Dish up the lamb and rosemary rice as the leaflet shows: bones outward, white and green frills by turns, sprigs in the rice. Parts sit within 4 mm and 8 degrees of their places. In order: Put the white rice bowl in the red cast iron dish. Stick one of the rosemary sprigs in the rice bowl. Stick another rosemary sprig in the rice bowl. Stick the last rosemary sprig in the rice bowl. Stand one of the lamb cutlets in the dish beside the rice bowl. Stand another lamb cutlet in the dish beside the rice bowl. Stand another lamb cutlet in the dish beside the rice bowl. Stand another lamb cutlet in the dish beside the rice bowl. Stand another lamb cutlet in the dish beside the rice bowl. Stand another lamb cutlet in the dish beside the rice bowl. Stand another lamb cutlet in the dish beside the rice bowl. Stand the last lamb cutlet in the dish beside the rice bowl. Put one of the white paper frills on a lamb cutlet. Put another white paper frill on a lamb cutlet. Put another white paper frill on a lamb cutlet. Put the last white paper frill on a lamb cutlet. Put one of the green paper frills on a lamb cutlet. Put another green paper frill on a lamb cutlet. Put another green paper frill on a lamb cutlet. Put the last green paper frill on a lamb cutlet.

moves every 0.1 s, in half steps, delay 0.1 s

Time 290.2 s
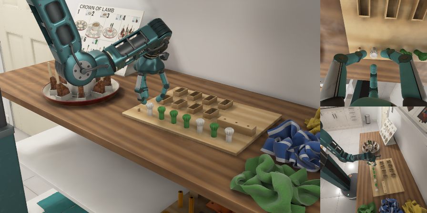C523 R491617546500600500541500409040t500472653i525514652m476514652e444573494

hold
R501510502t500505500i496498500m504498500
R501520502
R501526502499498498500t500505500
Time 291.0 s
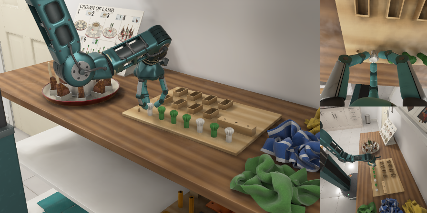C523 R491622546500600500541500409025t500480653i519511652m482511652e443573493

Rt500505500i496498500m504498500
Rt500502499i498499499m502499499
Rt500505497i494496496m506496496
Rt500508495i490494494m511494494
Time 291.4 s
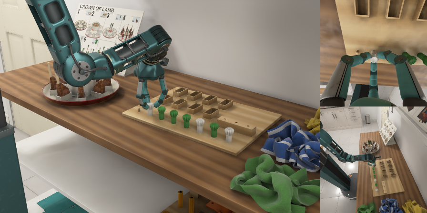C523 R491622546500600500541500409022t500482653i518510653m483510653e443573493

Rt500509496i489494495
R500496500
R500482500
R498462501
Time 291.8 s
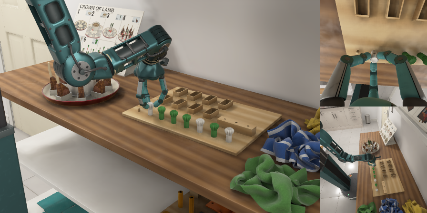C523 R491621546500600500541500409020t500483652i517510652m484509652e443573493

R490440506500498500500
R475424514498496501500
R446416527498494501500
R419416540496490501500
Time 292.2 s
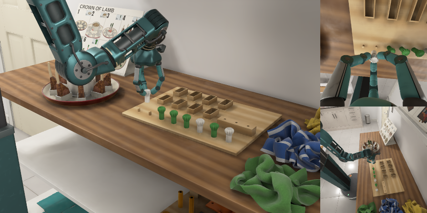C523 R488608548501600500543500409020t500483652i517510652m484509652e444572495

R395426551496486501500
R383434558499486503500
R377444558499486503500
R374448557501484502500
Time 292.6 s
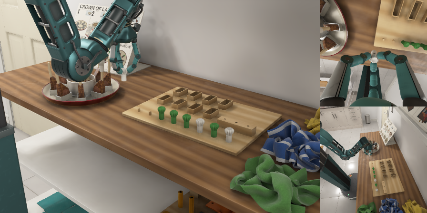C523 R466593558500600499550499414020t500483652i517510652m484509652e441572500

R372454556501484504500
R371456554501484504500
R368460553501484504500
R366464552503482501500
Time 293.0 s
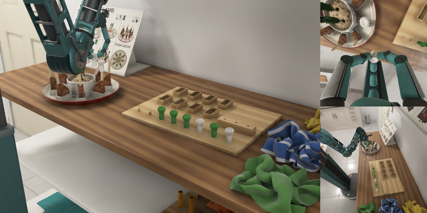C523 R440583569500600499560499420020t500483652i517510652m484509652e436571508

R369476549503484501500
R375488544503486501500
R400510534501490502500
R428532526501494502500
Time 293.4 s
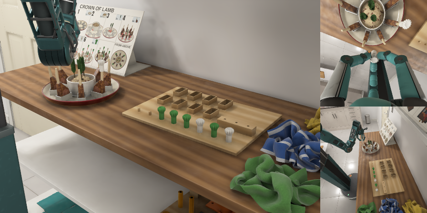C523 R414579579500600500568500427020t500483652i517510652m484509652e426568517

R460546513
R482546505
R496528501
hold
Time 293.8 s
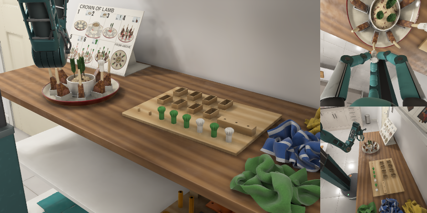C523 R406588582500600500569500428020t500483652i517510652m484509652e422568516

R502502499502498499500
hold
R500500500500500500500
hold
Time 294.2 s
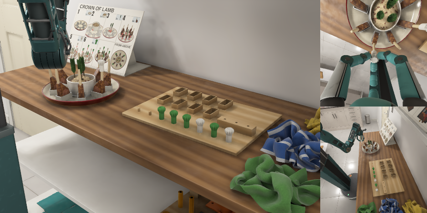C523 R406588582500600500570500429020t500483652i517510652m484509652e422569515

hold
hold
R501502502499500498500
R501506504497500497500
R499510503
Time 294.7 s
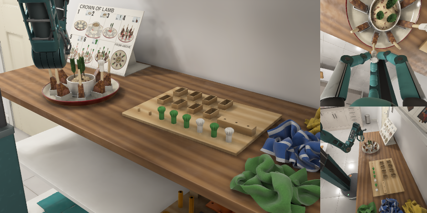C523 R406589582501600500570500428020t500483652i517510652m484509652e422569515

R500512500
R500512500
R502512499
R500512500
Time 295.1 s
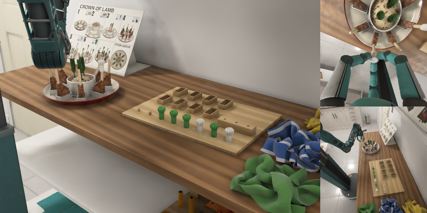C523 R406591582501600499570498428020t500483652i517510652m484509652e422569515

R500512500
R500512500
R500512500
R500512500
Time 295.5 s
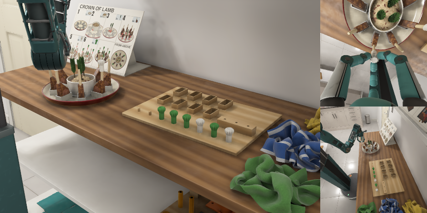C523 R406593582501600499570498428020t500483652i517510652m484509652e422569514

R500512500i489495495m510495496
R500512500
R499512498
R499510498i489495495m510495495
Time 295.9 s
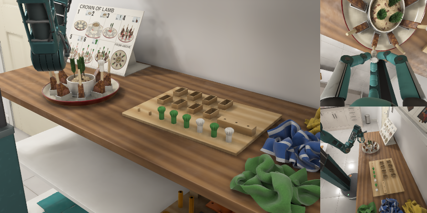C523 R406596582501600499570498428020t500483652i517510652m484509652e422570512

R500506500i489495495m510495495
Ri489495495m510495495
Ri489495495m510496495
Ri489495495m510496495
Rt500505498i493497497m507497497
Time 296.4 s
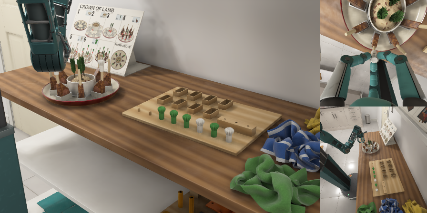C523 R406597582501600499570498428020t500483652i517510652m484509652e422570512

Rt500501499i498499499m502499499
Rt500499500i501500500m499500500
Rt500499500i501501500m499501500
Rt500498500i502501500m498501500
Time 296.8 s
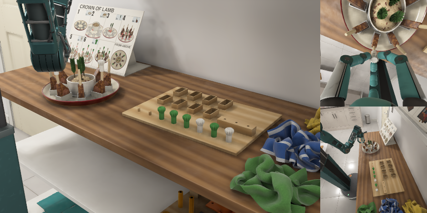C523 R406597582501600499570498428022t500482652i518510652m483510652e422570512

Rt500497500i502501500m498501500
Rt500496500i503502500m497502500
Rt500496500i502501500m498501500
Rt500497500
